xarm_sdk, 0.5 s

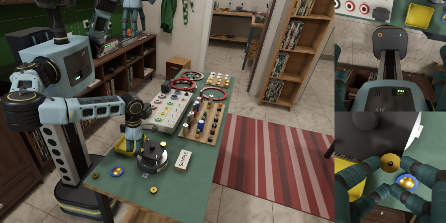R 482 -269 103, 0 0 -100, 15 -99 0, 18, tips 19 -17 131, 19 17 130, -19 6 127, -19 -6 127. L 412 0 510, 0 0 -100, 0 -100 0, 112, tips 19 66 131, 19 -66 131, -19 -66 131, -19 66 131. Base. Camera 702 -811 680, -14 82 -56, 98 19 3
right.set_servo_cartesian([481.6, -269.2, 103.4, -179.9, -0.2, 8.4])
right.set_gripper_position(138)
right.move_thumb(18.8, -16.8, 130.7)
right.move_index(18.6, 17.4, 130.5)
right.move_middle(-18.6, 5.9, 127.0)
right.move_ring(-18.6, -6.3, 126.8)
left.set_servo_cartesian([411.7, -0.1, 510.2, -179.9, 0.0, 0.0])
left.set_gripper_position(850)
left.move_thumb(18.6, 66.1, 131.0)
left.move_index(18.6, -66.1, 131.0)
left.move_middle(-18.6, -66.1, 131.0)
left.move_ring(-18.6, 66.1, 131.0)
base.move(0.0, 0.0, 0.0)

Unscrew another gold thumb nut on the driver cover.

right.set_servo_cartesian([498.9, -285.5, 103.9, -180.0, 0.0, 86.2])
right.set_gripper_position(25)
right.move_thumb(19.0, -11.5, 128.9)
right.move_index(18.6, 9.9, 128.0)
right.move_middle(-18.6, 4.0, 126.6)
right.move_ring(-18.6, -4.5, 126.5)
left.set_servo_cartesian([411.9, -0.2, 509.9, -179.8, 0.0, 0.0])
